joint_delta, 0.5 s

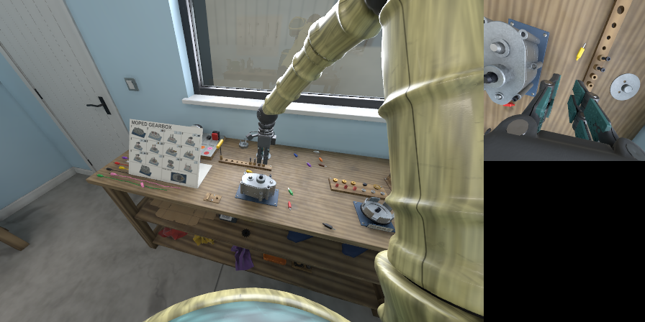R joints 142 6 8 102 -14 -42 125, 757 -195 130, 0 0 -100, 93 -37 0, 26. Torso joints 617. Base. Camera 136 -12 617, 78 -10 -62, -13 -99 0

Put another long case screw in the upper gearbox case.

R408491505370506470490500 T502 B500500500
